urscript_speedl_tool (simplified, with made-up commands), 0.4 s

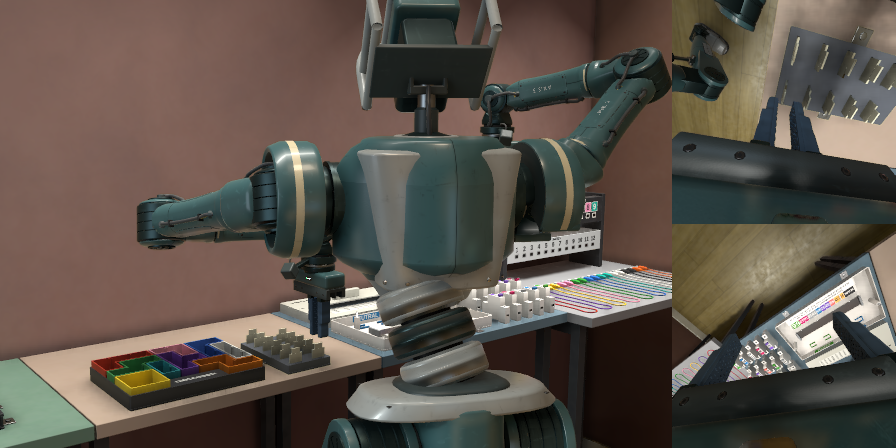R 335 200 1690, 0 100 0, -97 0 -24, 110. L -32 443 1547, 0 100 0, -60 0 80, 16. Base. Camera 516, 0 15 99, 100 0 0

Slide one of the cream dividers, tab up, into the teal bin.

right: speedl(in_tool([0.000, 0.000, 0.000, 0.00, 0.00, 0.00]), a=5)
right: rq_move(0)
left: speedl(in_tool([0.006, 0.000, 0.048, 0.00, 0.00, 0.00]), a=5)
left: rq_move(218)
set_base([0.000, 0.000, 0.000])
